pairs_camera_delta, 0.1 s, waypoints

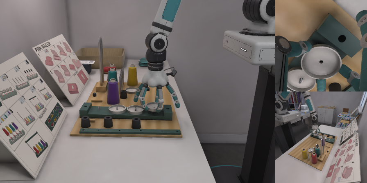R 68 54 1037, -1 94 35, -32 33 -89, 64, tips 0 -40 146, 89 -29 145, 24 33 147, -23 33 146, -89 -29 145. Base. Camera 471, 1 -94 -35

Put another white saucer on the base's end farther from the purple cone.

position x=+0 y=+5 z=+2 grip=-14 thumb thumb_x=+0 thumb_y=+11 thumb_z=-3 index index_x=+0 index_y=+0 index_z=+0 middle middle_x=-6 middle_y=-9 middle_z=-3 ring ring_x=+6 ring_y=-8 ring_z=-3 little little_x=+0 little_y=+0 little_z=+0 | base forward=+0 left=+0 turn_left=+0.0
